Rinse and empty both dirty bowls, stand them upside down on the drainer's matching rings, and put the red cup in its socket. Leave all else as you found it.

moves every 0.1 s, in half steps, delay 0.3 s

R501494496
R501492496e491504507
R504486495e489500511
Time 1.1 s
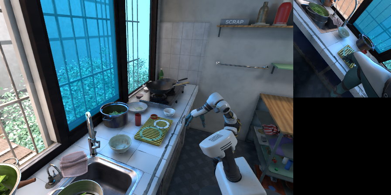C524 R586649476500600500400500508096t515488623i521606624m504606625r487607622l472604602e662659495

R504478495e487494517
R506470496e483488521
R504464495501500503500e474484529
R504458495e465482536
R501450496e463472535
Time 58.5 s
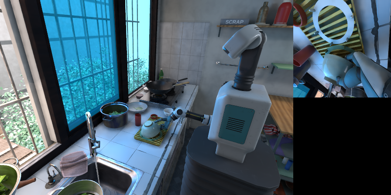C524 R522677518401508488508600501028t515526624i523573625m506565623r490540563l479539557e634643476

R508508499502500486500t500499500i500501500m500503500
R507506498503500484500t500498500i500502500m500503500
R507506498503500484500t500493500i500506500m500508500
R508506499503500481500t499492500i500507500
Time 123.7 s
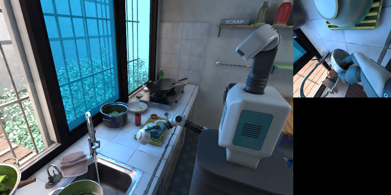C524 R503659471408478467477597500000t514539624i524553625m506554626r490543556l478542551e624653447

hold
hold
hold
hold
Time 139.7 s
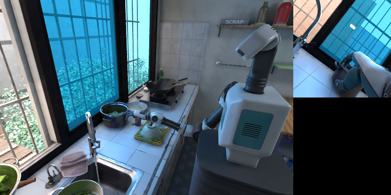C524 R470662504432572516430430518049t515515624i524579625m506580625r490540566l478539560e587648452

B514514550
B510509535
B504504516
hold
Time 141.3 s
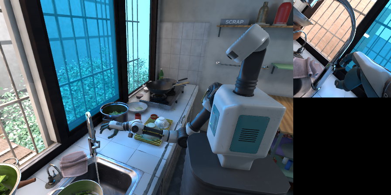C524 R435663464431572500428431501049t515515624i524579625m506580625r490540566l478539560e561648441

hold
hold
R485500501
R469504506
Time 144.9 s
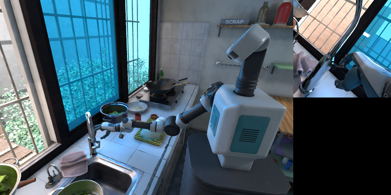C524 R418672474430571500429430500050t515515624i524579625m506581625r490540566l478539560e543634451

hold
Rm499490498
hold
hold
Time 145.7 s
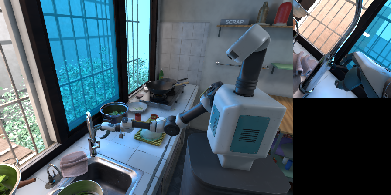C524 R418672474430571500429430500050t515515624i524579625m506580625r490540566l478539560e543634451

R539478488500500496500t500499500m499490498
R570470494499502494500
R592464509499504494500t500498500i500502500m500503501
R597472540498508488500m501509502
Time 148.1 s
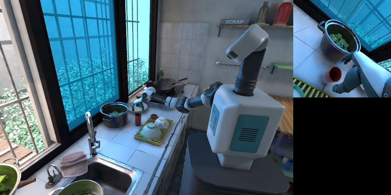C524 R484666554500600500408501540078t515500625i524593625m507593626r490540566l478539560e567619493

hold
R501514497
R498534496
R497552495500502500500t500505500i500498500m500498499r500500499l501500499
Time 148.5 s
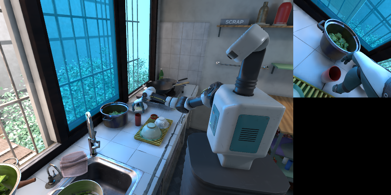C524 R485666554501600500408501539078t515500625i524593625m507593626r490540566l478539560e567619493

R497558495t500504500i500496500m500496500r500500501l501500500
R500554496t500504500i500495500m500496500r500500501
R502542495t500503500i500498500r500501500
R503522496t500499500m500499500r500500499
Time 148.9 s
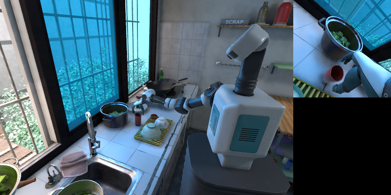C524 R484673554501600500408501540077t515501625i524593625m507592625r490540566l479539560e565620491

R503506496t500504500i500498500m500498500l500500499
Rt500501500i500499500m499500500l500499500
Rt500504500i500495500m500495500
Rt500504500i500495500m500495500r500500501
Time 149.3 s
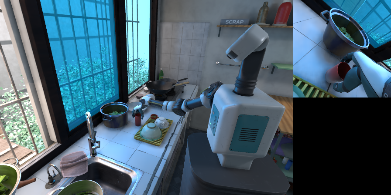C524 R484682554501600500408501540069t515505625i524589625m506589625r490541566l479539560e561621488

Rm500495500
Rt500504500i500495500m500495500l500501500
Rt500504500i500495500m500495500
Rt500504500i500495500m500495500
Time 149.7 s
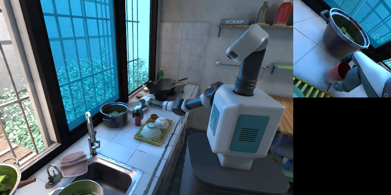C524 R484682554501600500408501540061t515508625i524585625m506584625r490540566l479538560e561621488

Rt500504500i500495500m500495500
Rt500500499i500499500m500499500
Rt500505499i500498499m500498499r500500499l500500499
Rt501510499i499497499m500497499r500500497l500500497
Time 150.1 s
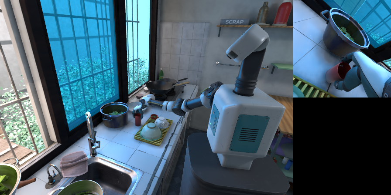C524 R484682554501600500408501540052t515512625i524579626m506579625r490540566l479539560e561621488

Rt501513499i499495499m500495498l501500497
Rt501511499m500495499r500500497
Rt500512499i500493500m500494499r500500497l501501498
Rr500500497l500500498
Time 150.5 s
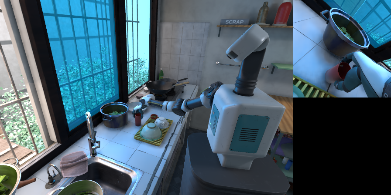C524 R484682554501600500408501540050t515513624i524578625m506578625r490540565l478539559e561621488

Rr500500497l500500498
Rt501512499r500500497l500500498
hold
Rr500501497l500501498
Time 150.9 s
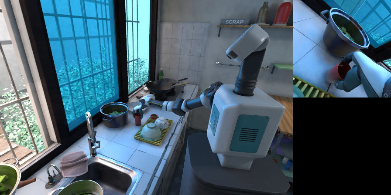C524 R484682554501600500408501540049t515513624i524578625m506577625r490540561l479540555e561621488

hold
hold
R503494496r499501499l500501498
hold
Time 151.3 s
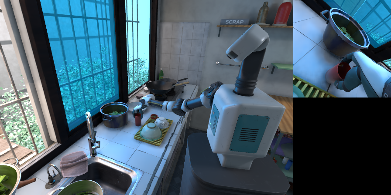C524 R484682554501600500408501540049t515513624i524578626m506577625r490540559l479540553e561621488

hold
R503494496i499494499r500502499
hold
hold
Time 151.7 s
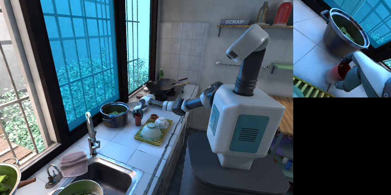C524 R484682554501600500408501540049t515513624i524578626m506577625r490541557l478542551e561621488

R506476499
R515456503
R534442516501500502500
R557444528
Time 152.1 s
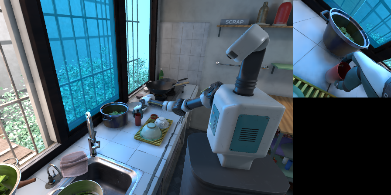C524 R484682554501600500408501540049t515513624i524578625m506577625r490543556l478542551e561621488

R579448543
R591454550
R597460556
R597464556
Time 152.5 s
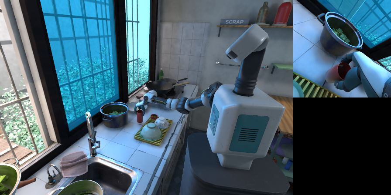C524 R489673557500600501408500540049t515513624i524578625m506577625r490543556l478542551e571620493

R592470552
R582476546500498500500
R564492533
R544504522
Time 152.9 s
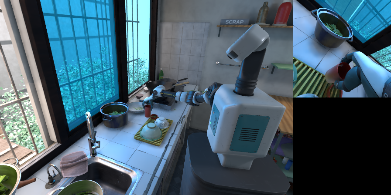C524 R508666569500600500408500540049t515513624i524578625m506577625r490543556l478542551e587609503

R523508508
hold
hold
hold
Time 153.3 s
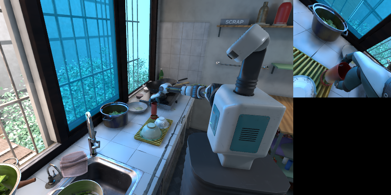C524 R521665577500600500408500539049t515513624i524578625m506577625r490543556l478542551e594600507

hold
hold
hold
R501496493
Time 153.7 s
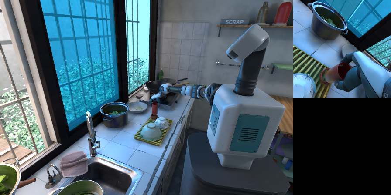C524 R522665577500600500408500539049t515513624i524578625m506577625r490543556l478542551e594600507

hold
hold
hold
R502500495
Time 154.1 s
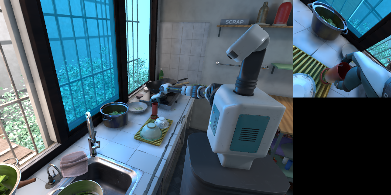C524 R522665577500600500408500539049t515513624i524578625m506577625r490543556l478542551e594600507

R499506494
R498512492
R498514492498500501500
R498512492
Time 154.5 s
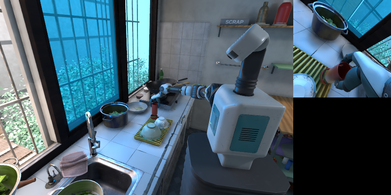C524 R522666577500600500408500539049t515513624i524578625m506577625r490543556l478542551e594601507

R499508494
R501504493
hold
hold
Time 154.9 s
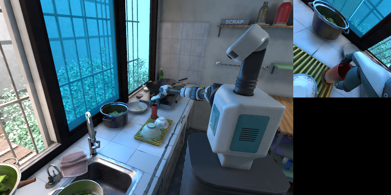C524 R521669576499600499408500539049t515513624i524578625m506577625r490543556l478542551e592604506

hold
hold
hold
R501498497
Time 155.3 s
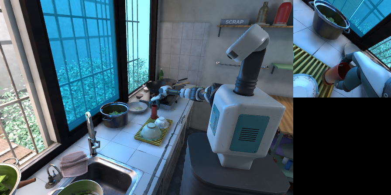C524 R521670576500600499408500539049t515513624i524578625m506577625r490543556l478542551e592604506

R501502497
R502506495
R502508495
R502508495
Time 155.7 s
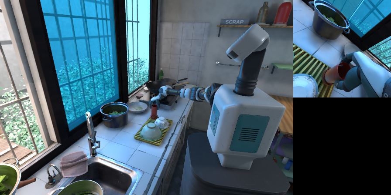C524 R521670576500600499408500539049t515513624i524578625m506577625r490543556l478542551e592605505

R502506495
R502504495
R500504496
R500506496
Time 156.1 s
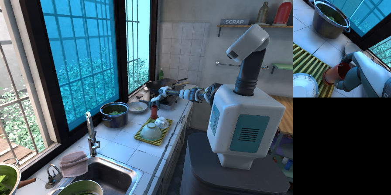C524 R521673576499600499408500539049t515513624i524578625m506577625r490543556l478542551e590606505

R502506495
R502506495
R503506496
R503506496
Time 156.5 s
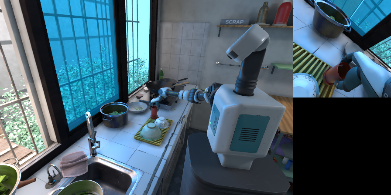C524 R521675576499600499408500539049t515513624i524578625m506577625r490543556l478542551e588608504

R502494495
hold
hold
hold
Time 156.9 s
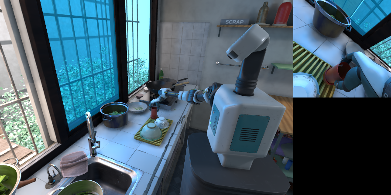C524 R521676576499600500408500539049t515513624i524578625m506577625r490543556l478542551e587609503

hold
hold
R502496495t501510499i499495499m500495499
Rt500504500i500498500m500498500
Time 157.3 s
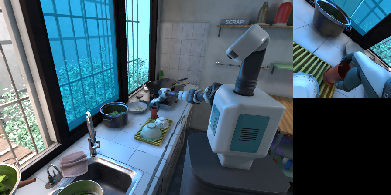C524 R521676576500600499408500539049t515513624i524578625m506577625r490543556l478542551e587608503

Rt500499500i500501500m500501500
Rt500497500i500503500m500503500
Rt500495500i500505500m500505500
Rt500489500i500511500m500512500r500498504l500499503
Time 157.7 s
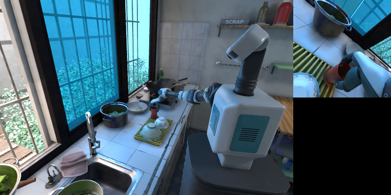C524 R521676576500600499408500539050t515513624i524578625m506577625r490543556l478542551e587609503

Rt500492500r500499503
Rt500496500r500498507l501498506
R502492495m500502500l500499503
R503476496r500500504
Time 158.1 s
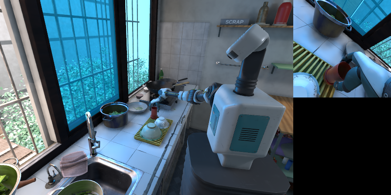C524 R521676576500600499408500539062t515507624i524584625m506584625r490543557l478541551e587609503

R503452496r500500502l500500502
R503424496502502499500r500500502
R502404495
R502406495r500500502l501500502
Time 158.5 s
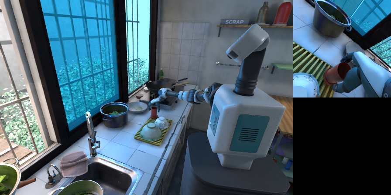C524 R521675576499600499408500539072t515503624i524590625m506591625r490541563l478540556e588608504

R503422494
R502452495500500500500
hold
R502494495
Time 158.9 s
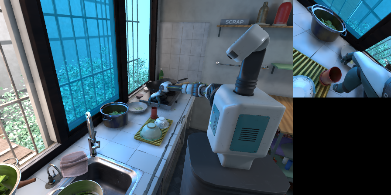C524 R521659577500600500408500540072t515503624i524590625m506591625r490541565l478539558e596595509

Rr500499500
hold
hold
hold
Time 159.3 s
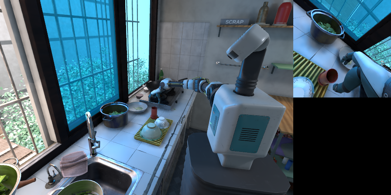C524 R520654576500600500408500540072t515503624i524590625m506591625r490541566l479539559e598588510

hold
hold
hold
hold
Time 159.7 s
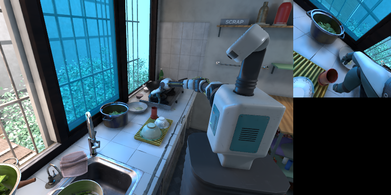C524 R521654576500600500408500540072t515503624i524590625m506591625r490540566l479539559e598588511

hold
hold
hold
hold
